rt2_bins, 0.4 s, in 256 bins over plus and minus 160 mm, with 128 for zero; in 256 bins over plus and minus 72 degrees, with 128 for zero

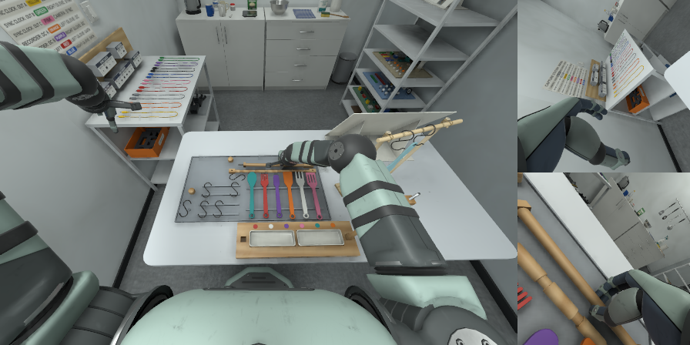R 646 -109 20, 1 -2 -100, 100 1 1, 11, tips 13 28 104, 20 51 105, 5 51 105, -8 34 51. L 563 452 351, 2 31 -95, -87 -47 -17, 65, tips 13 0 105, 20 -78 106, 6 -79 106, -8 -34 55. Base. Head 0 55. Camera 128 1 697, 57 0 -82, 0 -100 0

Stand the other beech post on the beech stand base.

0 128 128 147 128 128 128 255 128 128 128 128 128 128 128 128 128 128 128 126 128 128 128 128 128 128 49 128 128 128 128 128 128 128 128 128 128 128 128 128 128 128 128 128
